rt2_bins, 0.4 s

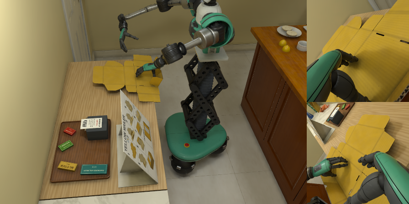R 487 -186 1035, -70 62 -36, 72 58 -39, 96, tips 15 -12 123, 21 106 124, 4 106 126, -13 107 122, -28 104 102. L 397 32 900, 19 1 -98, -92 34 -18, 96, tips 15 13 122, 21 -102 125, 4 -111 125, -12 -107 121, -28 -103 103. Base. Camera 501 1681 2126, -7 -75 -66, -100 9 0

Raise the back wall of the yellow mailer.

0 132 124 127 128 176 91 0 128 128 128 128 128 128 128 128 128 128 128 128 128 128 128 125 128 133 128 85 127 0 129 128 128 128 126 127 128 131 128 128 128 128 128 128 128 128 128 128
